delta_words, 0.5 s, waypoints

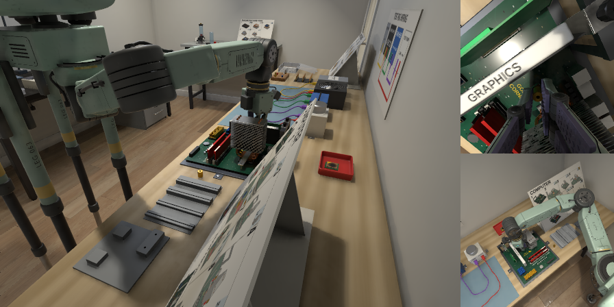R 74 351 688, -2 100 -5, 55 -3 -83, 11. Base. Camera 410, 0 51 86, 100 -1 0

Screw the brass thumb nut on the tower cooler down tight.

R right 0 ccw 12 open 15
